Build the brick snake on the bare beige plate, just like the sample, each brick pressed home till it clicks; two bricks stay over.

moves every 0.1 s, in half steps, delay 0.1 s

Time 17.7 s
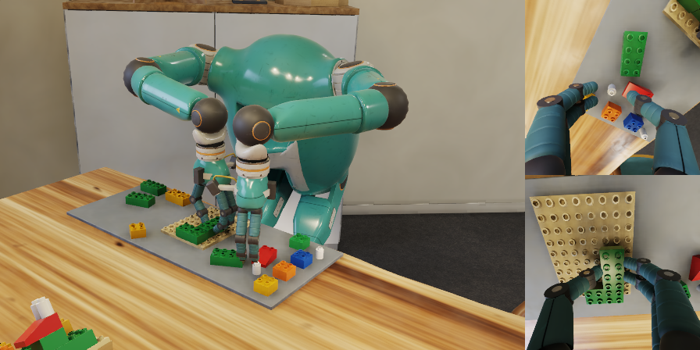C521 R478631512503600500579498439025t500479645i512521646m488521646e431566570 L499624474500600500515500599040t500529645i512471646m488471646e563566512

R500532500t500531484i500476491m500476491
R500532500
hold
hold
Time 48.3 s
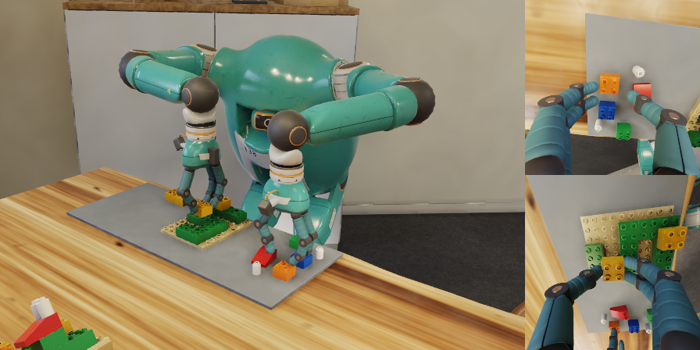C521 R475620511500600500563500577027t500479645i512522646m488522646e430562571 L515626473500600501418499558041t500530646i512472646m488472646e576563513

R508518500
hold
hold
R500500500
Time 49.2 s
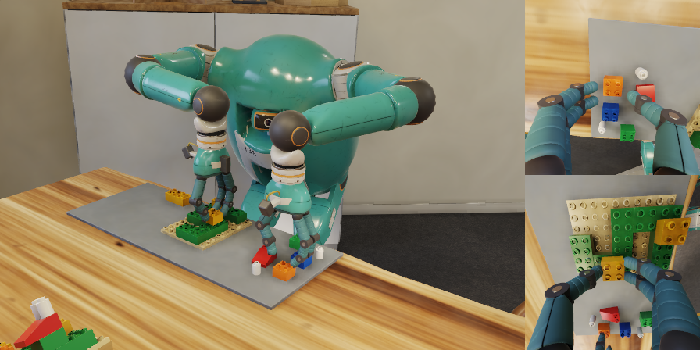C521 R478625511502600501560498580027t500479645i512522646m488522646e432565570 L515626472500600500419500559041t500530646i512472646m488472646e576563513

hold
hold
R500508500t500518493i500485495m500485496
R500514500t500528487i500477491m500478492
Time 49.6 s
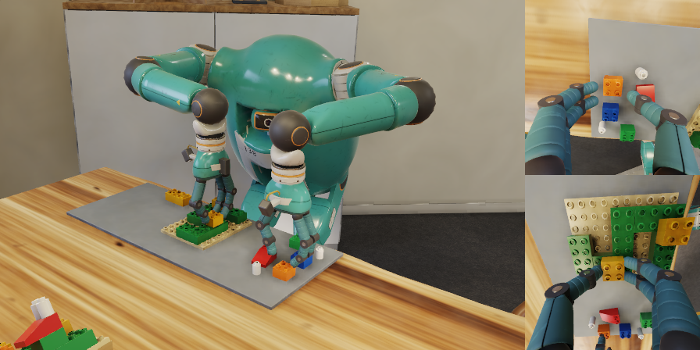C521 R478626511502600501560498580027t500479645i512522646m488522646e431565570 L515626472500600500419500559041t500530646i512472646m488472646e576563513

R500518500t500531484i500474490m500475490
R500522500
R500522500i500474490m500475490
R500524500
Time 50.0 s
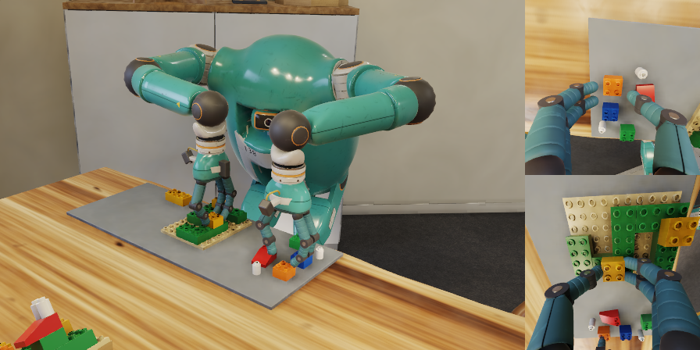C521 R478627511502600500561499580025t500480645i512522646m488522646e431566570 L515625472500600500419500559041t500530646i512472646m488472646e576563513

hold
R500524500
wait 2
R500512500t500526488i500478493m500479493 L497518497
R500500500500500500500t500519492i500484495m500485495 L497534497501502499500
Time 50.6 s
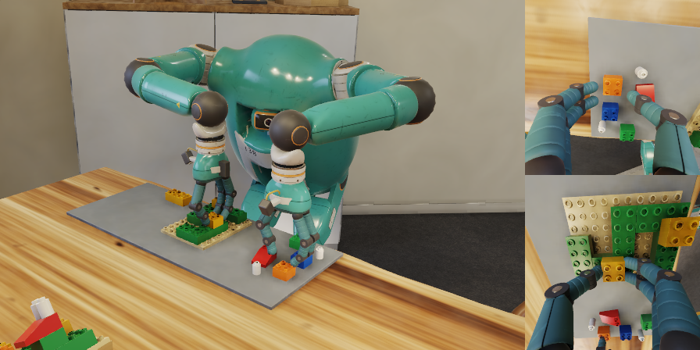C521 R478627511502600500560499580025t500480644i512522646m488522646e431566570 L515626472500600499419500559041t500530646i512472646m488472646e576563513

R500500500t500507498i500494499m500495499 L499534499
Rt500499500i500501500m500501500 L499524501500500500500
Rt500498500i500502500m500501500 L500514500
Rt500498500i500503500m500503500
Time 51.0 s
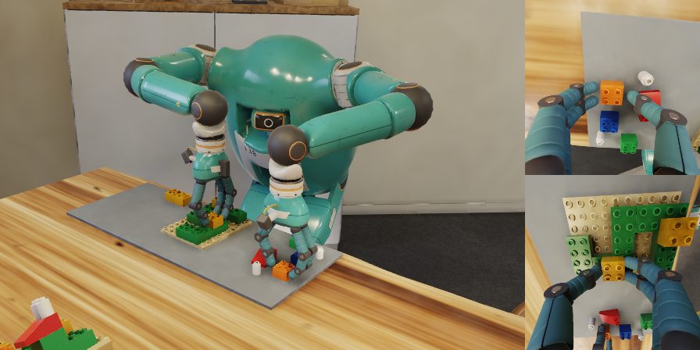C521 R478627511502600500560498580029t500478645i512524647m488524646e431566570 L514632472500600500419500559041t500530646i512472646m488472646e575566513

Rt500497500i500503500m500503500
Rm500503500 Lt500495500i500504500m500504500
Rt500496500m500501500 Li500505500
Ri500501500m500501500 Lt500494500m500504500
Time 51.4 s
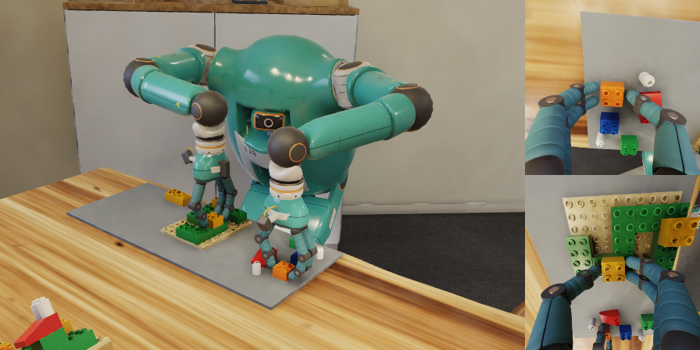C521 R478627511502600500560499580035t500475645i512527647m488527646e431566570 L514632472500600500419500559037t500527646i512474646m488474646e575566513

Rt500497500 Lt500494500i500505500m500504500
Lt500494500i500505500m500504500
Lt500499500i500500501m500501500
Lt500494498i500504499m500504499
Lt500488495i500508497m500508497
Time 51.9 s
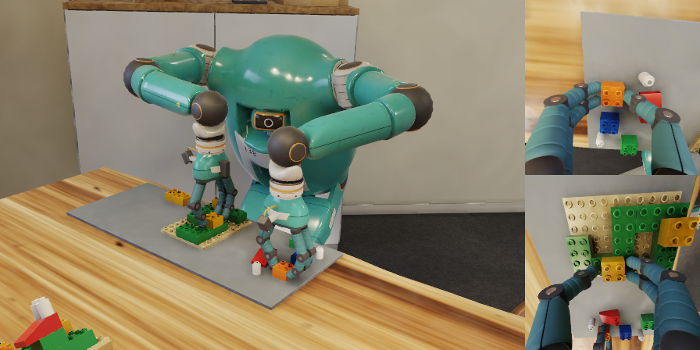C521 R478627511502600500560499580039t500471645i512527647m488527646e431566570 L514632472500600500419500559029t500523646i512477647m488477647e575566513

Lt500484494i500512496m500512497
Lm500511497
R500496500 Li500512496m500512496
R500482500
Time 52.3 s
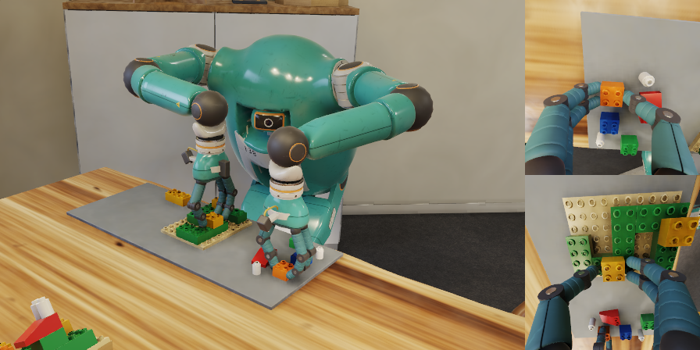C521 R478627511502600500560499580039t500471645i512527647m488527646e431566570 L514632472500600500419500559027t500521645i512478647m488478646e575566513

R500464500
R499444501e500462506
R491430505t500497500i500503500m500503500
R470440526
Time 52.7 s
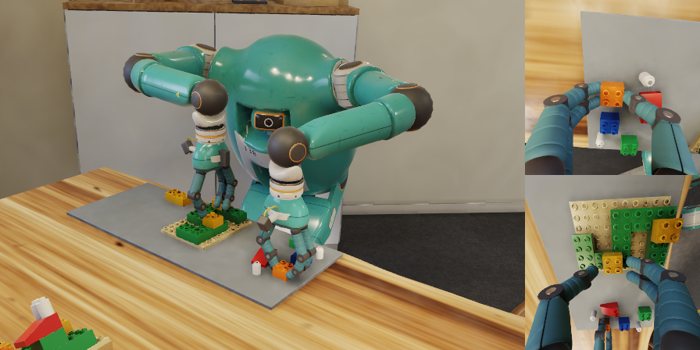C521 R478619511502600500560499580039t500471645i512527647m488527646e431562571 L514632472500600500419500559026t500521645i512478646m488478646e575566513

R448464547 L501500501
R432480559 L499480501
R430494563501500501500e418492547 L497462503
R429500564e422492554 L488446514e500492500
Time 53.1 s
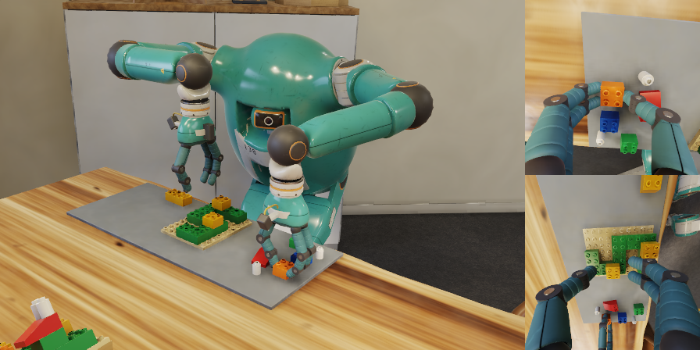C521 R468610520502600500560499580045t500469645i512530647m488530646e418556577 L514631472500600500419500559026t500521645i512478646m488478646e575565513

R427500563e426496559 L475438529e496476501
R426498564e429496564 L459452550e489470500
R426500564501500501500e436498566 L444476569500502500500e482484498
R427500563e441498569 L438492577e473494495
